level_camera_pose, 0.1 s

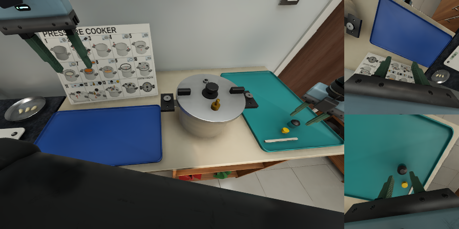R 492 357 252, 1 100 0, 57 0 -82, 42. L -242 151 265, 0 100 0, -96 0 -29, 56. Base. Camera 421, 0 80 60, 100 0 0
R623589313501600500557500418042 L440538316500600500404500471056 B500500500

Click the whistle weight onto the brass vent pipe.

R624590313501600501557500418042
